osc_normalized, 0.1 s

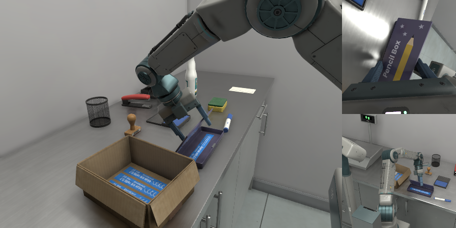R 545 -54 66, -42 -33 -85, -72 -45 53, 82. Camera 296 520 392, 46 -79 -40, -87 -49 -3

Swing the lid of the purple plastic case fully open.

[0.011, 0.002, 0.013, -0.054, 0.009, 0.072, -0.39]
